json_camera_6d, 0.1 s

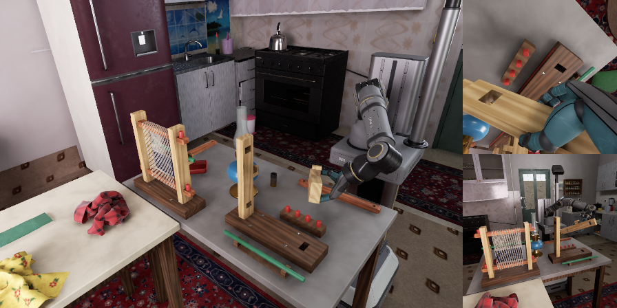R 250 85 919, -65 -15 75, -13 99 9, 44, tips 12 10 104, 17 66 105, 3 67 105. Base. Camera 1532, -4 -88 -47
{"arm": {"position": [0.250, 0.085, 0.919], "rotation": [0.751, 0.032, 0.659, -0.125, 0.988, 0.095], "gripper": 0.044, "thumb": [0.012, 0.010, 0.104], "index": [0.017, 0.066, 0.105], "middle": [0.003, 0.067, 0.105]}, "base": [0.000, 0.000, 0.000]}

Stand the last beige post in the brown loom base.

{"arm": {"position": [0.242, 0.089, 0.898], "rotation": [0.721, 0.342, 0.603, -0.332, 0.934, -0.133], "gripper": 0.029, "thumb": [0.015, 0.040, 0.096], "index": [0.017, 0.045, 0.100], "middle": [0.004, 0.055, 0.102]}, "base": [0.000, 0.000, 0.000]}
